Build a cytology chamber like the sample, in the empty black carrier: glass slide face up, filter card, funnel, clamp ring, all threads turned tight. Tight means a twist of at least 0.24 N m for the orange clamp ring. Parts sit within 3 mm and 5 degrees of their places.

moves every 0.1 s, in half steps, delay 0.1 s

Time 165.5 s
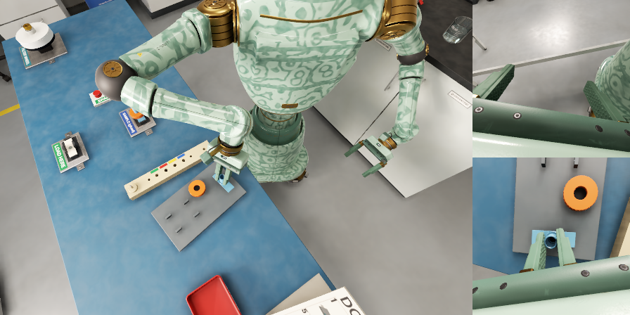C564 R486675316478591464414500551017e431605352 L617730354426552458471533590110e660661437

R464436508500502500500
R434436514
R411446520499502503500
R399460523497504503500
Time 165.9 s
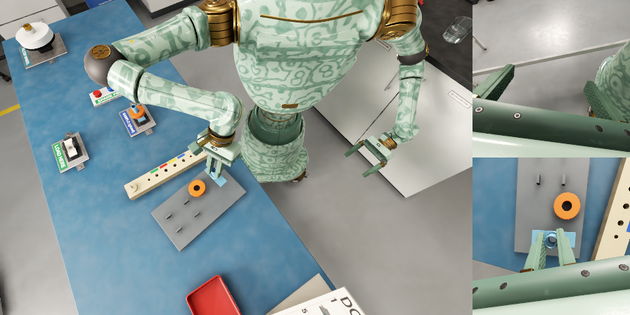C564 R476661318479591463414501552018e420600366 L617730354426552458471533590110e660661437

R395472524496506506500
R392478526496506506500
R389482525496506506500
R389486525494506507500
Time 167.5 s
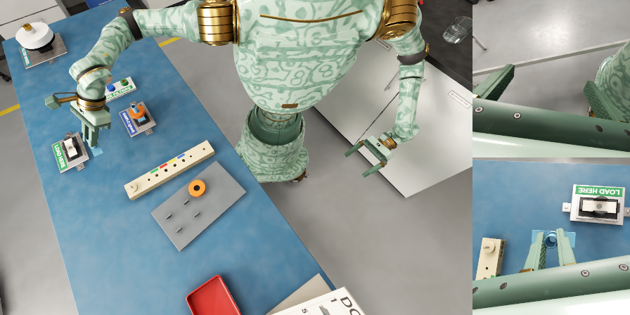C564 R385656340460582458423496564018e414626433 L617730354426552458472533590110e660661437

R397522524e504516500
R405526522498502505500
R425528518
R447526513499502503500
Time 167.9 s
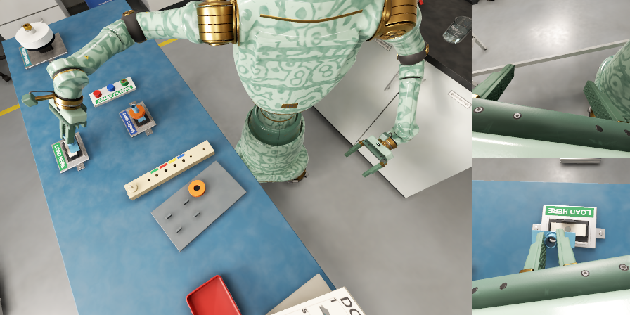C564 R362663346457580457425495566018e415630434 L617730354426552458472533590110e660661437

R474514504
R492504501
hold
hold
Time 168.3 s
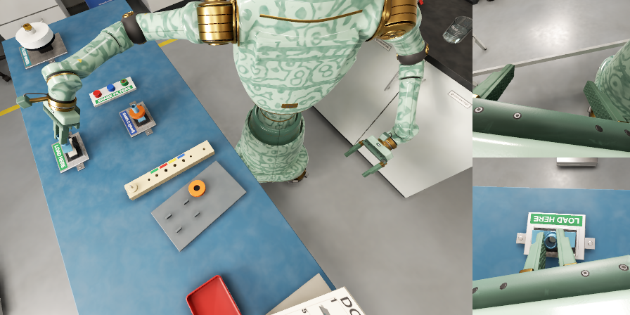C564 R357665347456579457426495567018e415630433 L617730354426552458471533590110e660661437

R500508500
R499514498
R499514498
R500510500
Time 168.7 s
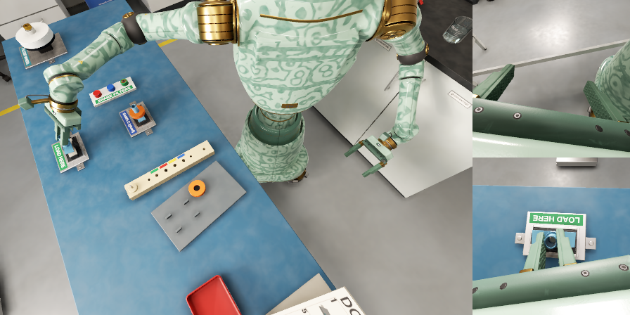C564 R357668347456579457426495567018e415630433 L617730354426552458472533590110e660661437

R501508502
R501510502502500499500
R497510499509500490500e492494482
R497508497513500479500
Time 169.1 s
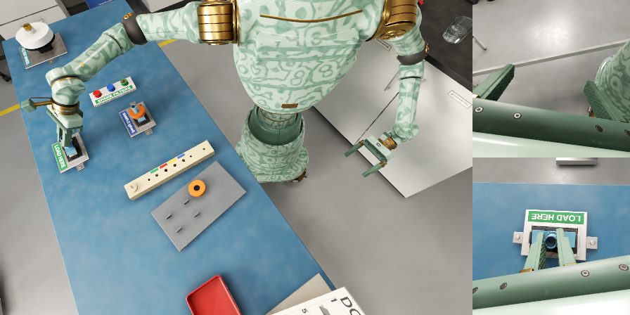C564 R357670347457580459426495567018e415631433 L617730354426552458472533590110e660661437

R496508495516500476500
R497510497517500478500
R497506499511500485500
hold
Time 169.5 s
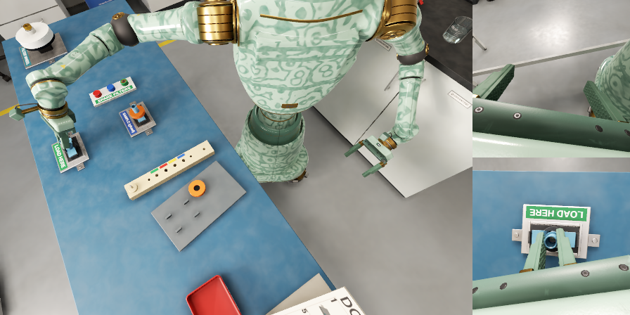C564 R356672346472591468425500566018e411624423 L617730354426552458472533590110e660661437

hold
hold
R500500500500500500516
hold
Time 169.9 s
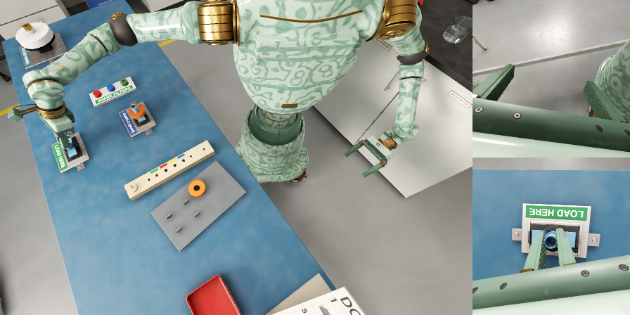C564 R356672346473591468425500566018e411624423 L617730354426552458471533590110e660661437

hold
hold
R503486503
R508464510
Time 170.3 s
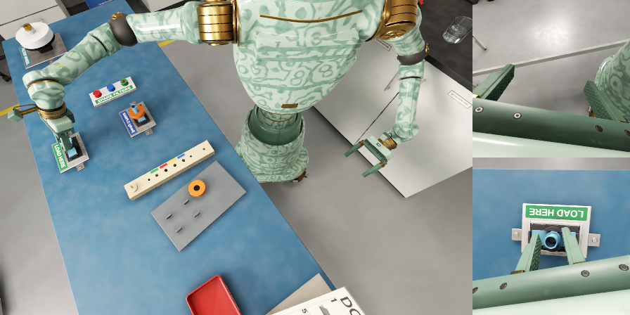C564 R356671346473591468425501566034e411624424 L617730354426552458471533590110e660661437

R527448508500498500500
R553438497502494499500
R579442482505486496507e500492506
R602460468507478495500
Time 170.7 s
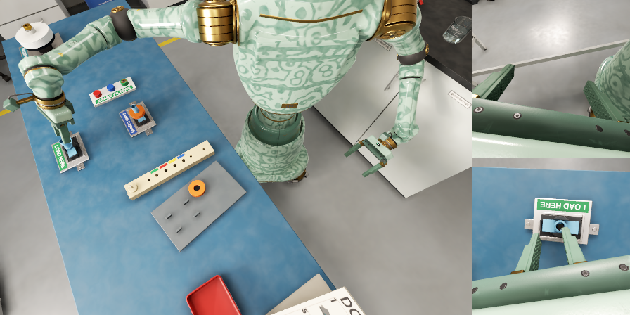C564 R364660346474591468423500564034e411622427 L617730354426552458471533590110e660661437

R614478461510468494513
R617488460513460490500
R617494460513456490506e491484463
R617500460514456492500e490486456
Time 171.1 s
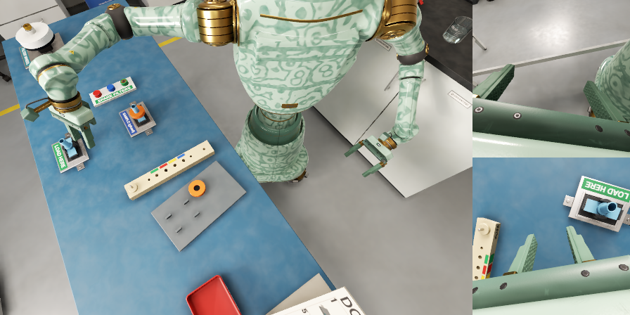C564 R391655337488595471408500539053e409618422 L617730354426552458471533590110e660661437

R618504461515456494507e491480447
R620506461517454495500e492476438
R616508462516454496505
R616512462516456498500
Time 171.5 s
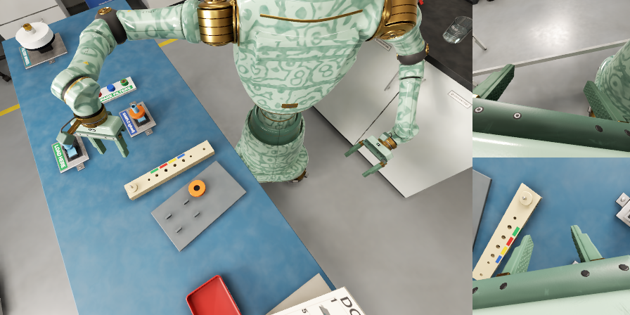C564 R413656329498598479401500511066e408615414 L617730354426552458471533590110e660661437

R617512464517456499500
R615514465515456500500
R613518464515456500500
R613520464514458503500
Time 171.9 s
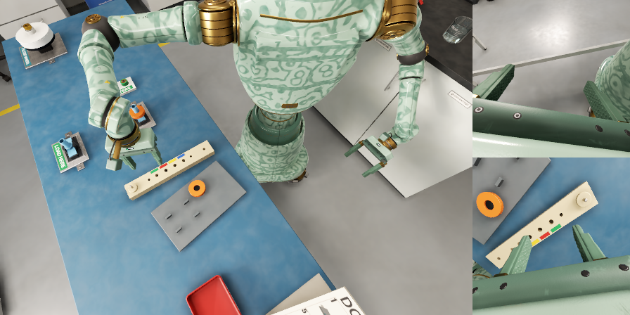C564 R440660320502600493403500474065e409606390 L617730354426552458472533590110e660661437

R607522466512464502500e533474402
R600524469507474501500
R585524471503484501500
R568524476503492501500
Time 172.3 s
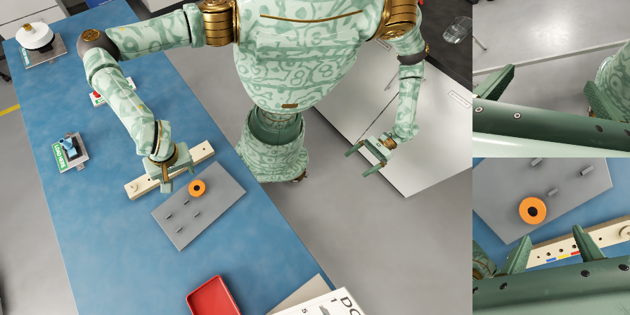C564 R459664314501600499410501456065e415603374 L617730354426552458471533590110e660661437

R546518485
R519508494
hold
R498500501
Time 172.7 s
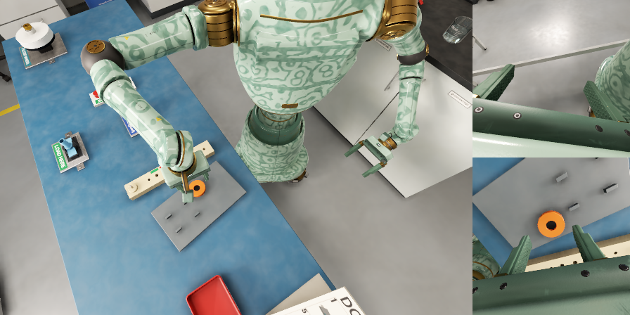C564 R467667311500600500411501454065e420603365 L617730354426552458472533590110e660661437

hold
hold
R501522502
R501544502
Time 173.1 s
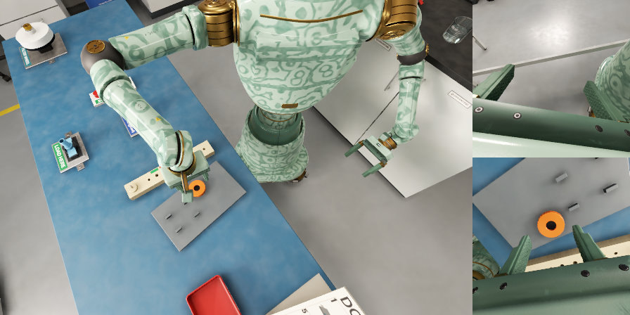C564 R467669311501600500411501454065e420604365 L617730354426552458471533590110e660661437

R500550500
R500542500
R501532502
R501522502
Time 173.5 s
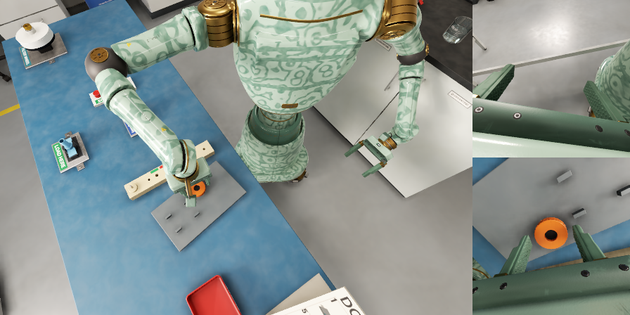C564 R467678311501600500411501454065e421607364 L617730354426552458471533590110e660661437

R501512502
hold
hold
R500498500500500500479
hold
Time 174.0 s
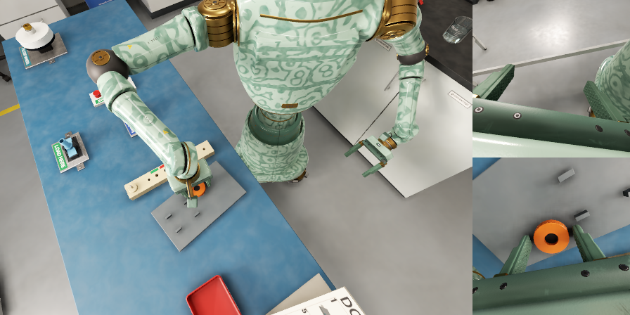C564 R467680311501600500411501454065e421608364 L617730354426552458472533590110e660661437

hold
hold
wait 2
R499476503
R493452503
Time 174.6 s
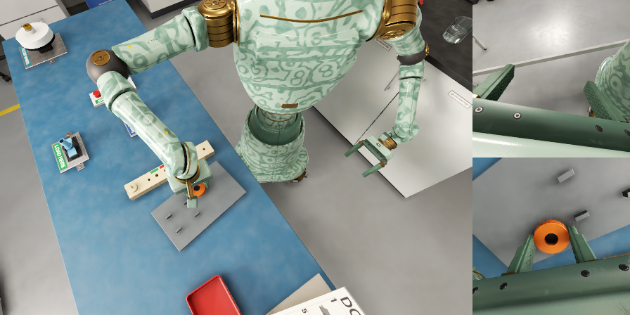C564 R467680311501600500411501454051e421608363 L617730354426552458471533590110e660661437

R470438510497500499500
R444434517497498499500
R421442524497496499500
R408454530497496499500
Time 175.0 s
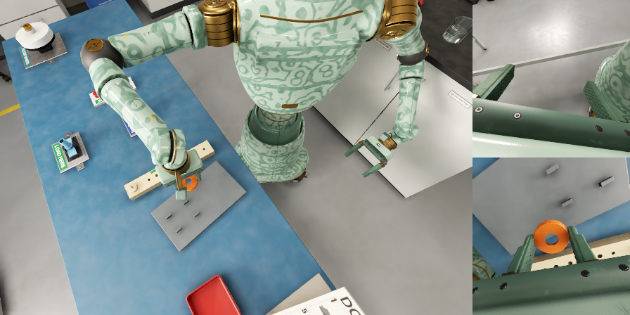C564 R461668313501600498411501454051e417604371 L617730354426552458471533590110e660661437

R403466532495496498500
R400474531495494498500
R398480532495494498500
R396484532494494496500
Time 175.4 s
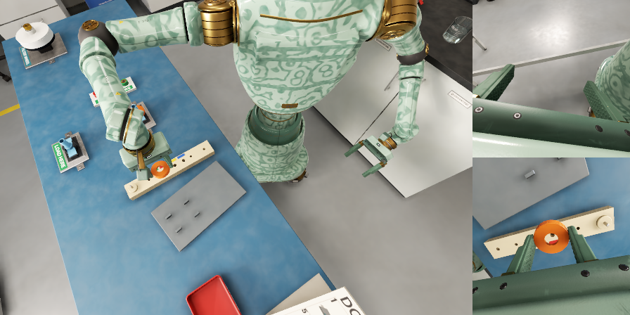C564 R438660321504600494414501450051e409607393 L617730354426552458471533590110e660661437

R398486532492494497500
R396490532492494497500
R398492532495496498500
R396494532494496496500e501518539
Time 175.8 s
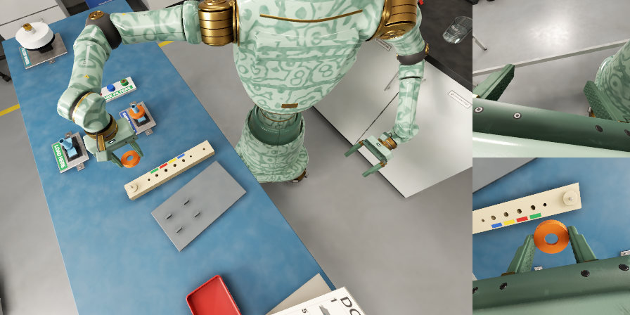C564 R419657327508599490416501446051e408610404 L617730354426552458471533590110e660661437

R398496532494494496500e502516532
R398498532492494497500e501512523
R398500532495494498500e502504514
R398504532495494498500e500500504
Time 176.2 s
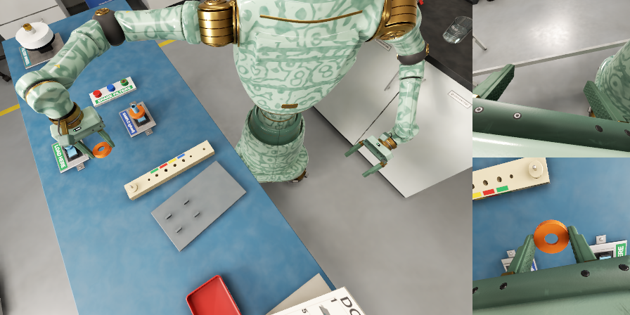C564 R397656334512598485418501443051e408613411 L617730354426552458472533590110e660661437

R400506531495494498500e500496494
R400508531495496498500
R400512531495496498500
R408516528
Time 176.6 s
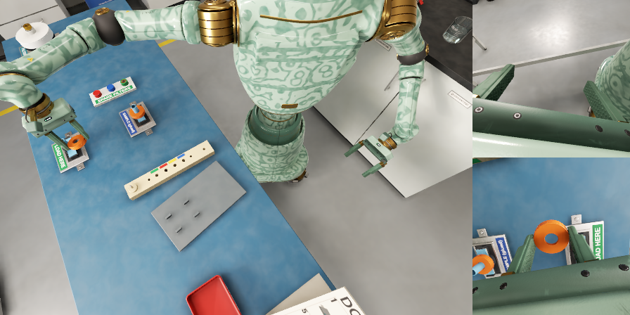C564 R375658341516597481421501439051e408613410 L617730354426552458471533590110e660661437

R420520522498498501500
R438522517
R465522510
R488518503
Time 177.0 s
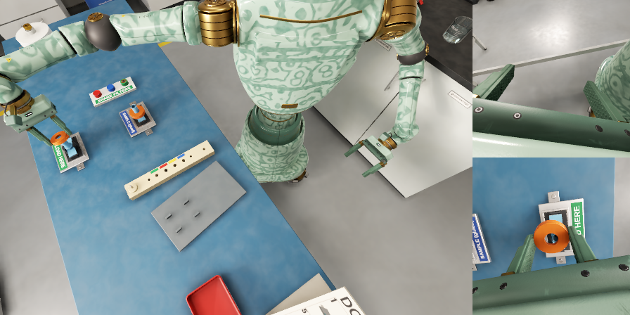C564 R358662347518596480422501438051e408610399 L617730354426552458471533590110e660661437

hold
R502502499
hold
hold
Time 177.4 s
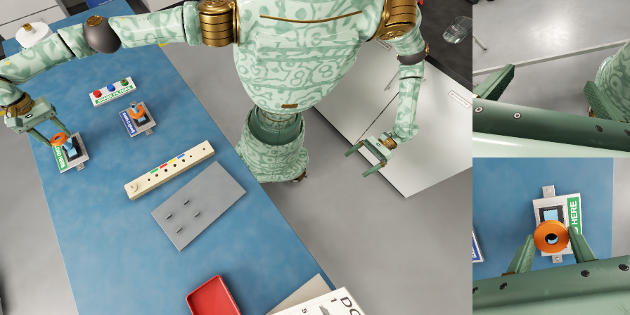C564 R357664347517597480422501438051e408610397 L617730354426552458472533590110e660661437

hold
hold
hold
R501500497
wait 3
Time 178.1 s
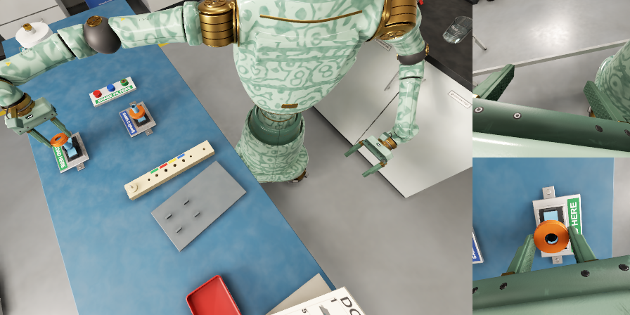C564 R357665347517597480422501438051e408610397 L617730354426552458472533590110e660661437

R500504504
R500508504
R499510503
R500508500
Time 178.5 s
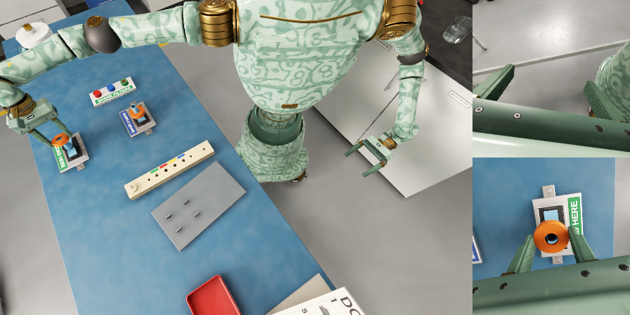C564 R357666348517597480422501438051e408610397 L617730354426552458472533590110e660661437

R502504499
R503502497501500502500
R502506499511500511500
R501510502522500517500
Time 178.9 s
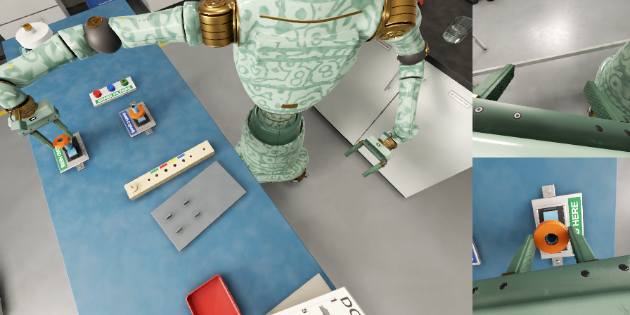C564 R357667347515597481421501438051e408610398 L617730354426552458472533590110e660661437

R499516503526500520500
R498520501524500520500
R498520501514500514500
R501518502
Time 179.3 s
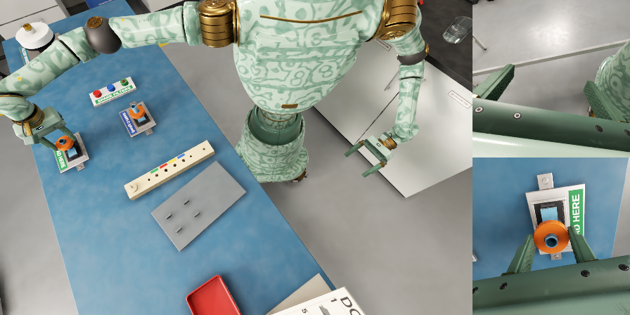C564 R357672347501600499421500438051e408610397 L617730354426552458471533590110e660661437

R501516502
R500512500
R500504500500500500504
hold
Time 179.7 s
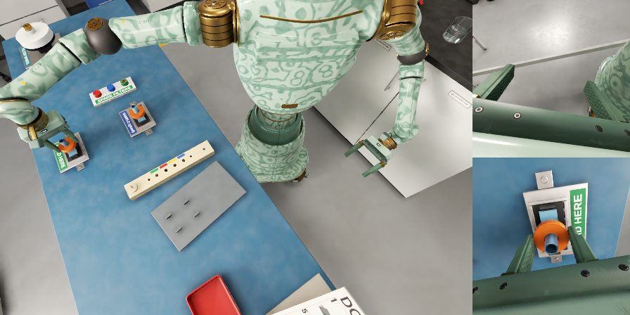C564 R357674348501600500421500438051e408610397 L617730354426552458472533590110e660661437

R500502500
hold
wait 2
R500502500500544500500
R500502500500588500500
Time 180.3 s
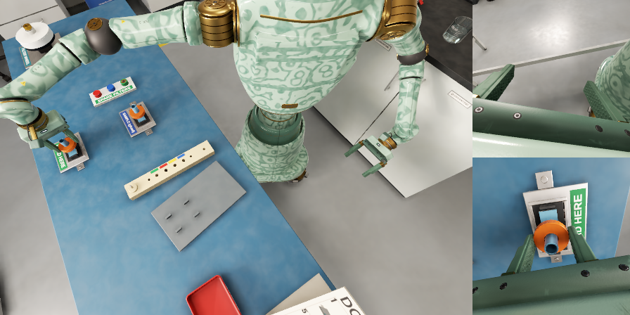C564 R357674347500600500414500448051e408610397 L617730354426552458471533590110e660661437

R500502500500606500500
R498502501500606500500
R498502501500608500500
R498502501500606500500
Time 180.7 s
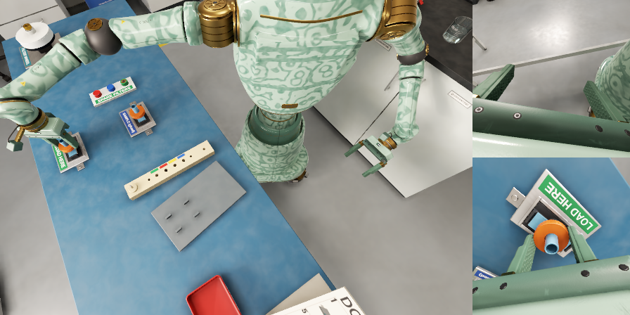C564 R356674347500600500401500515051e408611397 L617730354426552458471533590110e660661437

R498502501500604500500
R499502503502608499500
R499502503502608499500
R499502503500608500500
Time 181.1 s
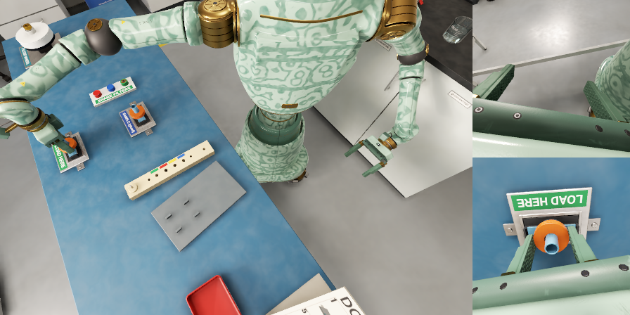C564 R356674348501600500441500581051e408611396 L617730354426552458471533590110e660661437

R499502503500606500500
R500502504500608500500
R502502504502606499500
R502502504501606497500
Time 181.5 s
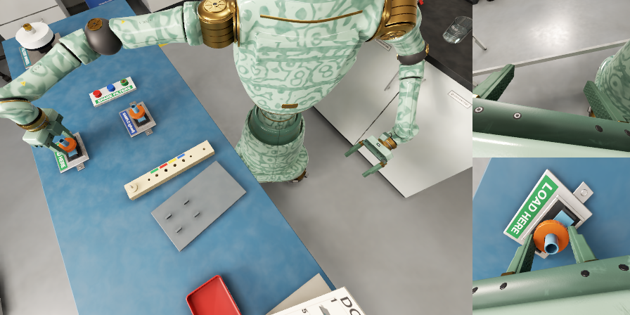C564 R356674348500600499516501599051e408611397 L617730354426552458471533590110e660661437

R502502504500606500500
R502502504502606499500
R502504504501608497500
R503504503502608499500
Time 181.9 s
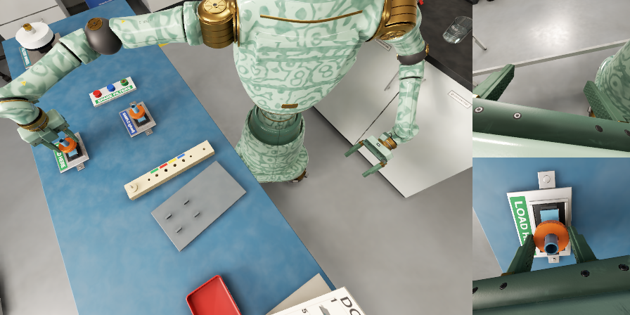C564 R356674348500600499587500550051e408611397 L617730354426552458471533590110e660661437

R503502503502606499500
R503504501501608497500
R503504501501608497500
R503504501501606497500
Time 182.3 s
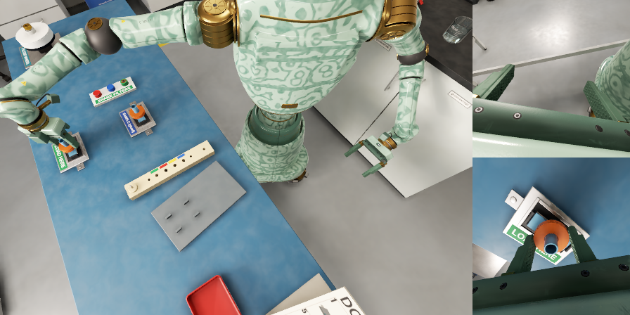C564 R356674348500600500599500483051e408611397 L617730354426552458471533590110e660661437

R503504501501608497500
R503504501499602498510
R503504501499562498509
hold
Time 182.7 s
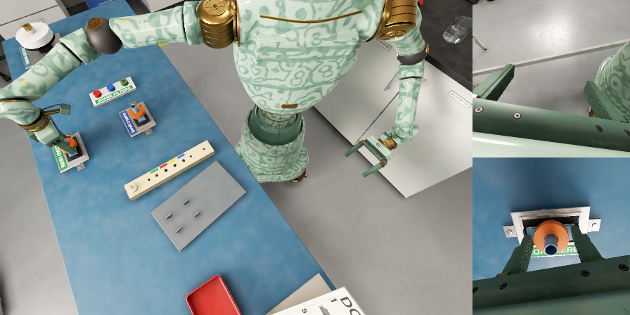C564 R357675348500600499562499421061e408611397 L617730354426552458472533590110e660661437

R502498499500504500500
hold
hold
hold
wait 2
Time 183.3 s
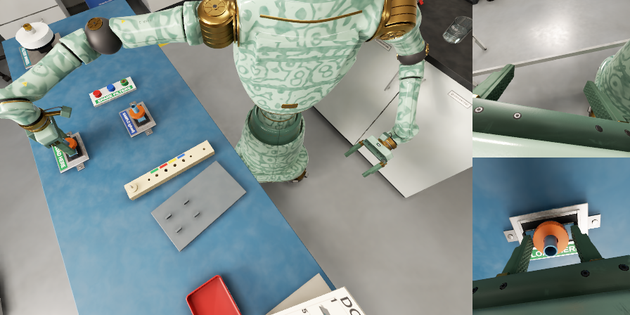C564 R357675348500600500558499419060e408611398 L617730354426552458472533590110e660661437

R501502502
hold
hold
hold
R500498500500456500500
